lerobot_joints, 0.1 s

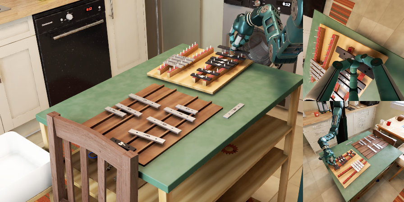R joints 28 42 66 49 -62 128, 694 -187 87, 42 14 -90, -85 -30 -44, 10, tips 0 8 142, 12 7 153, -15 9 152. Torso joints 646. Base. Camera -758 879 802, 80 -36 -48, -43 -90 -5
{"j1.pos": 27.6, "j2.pos": 42.4, "j3.pos": 66.3, "j4.pos": 48.8, "j5.pos": -61.9, "j6.pos": 128.4, "grip.pos": 7, "thumb_x.pos": 0.0, "thumb_y.pos": 8.3, "thumb_z.pos": 142.4, "index_x.pos": 12.2, "index_y.pos": 7.1, "index_z.pos": 152.7, "middle_x.pos": -15.1, "middle_y.pos": 8.7, "middle_z.pos": 152.4, "t1.pos": 645.7, "forward.pos": 0.0, "left.pos": 0.0, "turn_left.pos": 0.0}

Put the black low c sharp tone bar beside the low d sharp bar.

{"j1.pos": 27.6, "j2.pos": 42.3, "j3.pos": 66.3, "j4.pos": 48.8, "j5.pos": -61.8, "j6.pos": 128.1, "grip.pos": 5, "thumb_x.pos": 0.0, "thumb_y.pos": 8.8, "thumb_z.pos": 141.8, "index_x.pos": -13.5, "index_y.pos": -7.8, "index_z.pos": 134.7, "middle_x.pos": 9.9, "middle_y.pos": -6.3, "middle_z.pos": 135.3, "t1.pos": 645.7, "forward.pos": 0.1, "left.pos": 0.0, "turn_left.pos": 0.0}
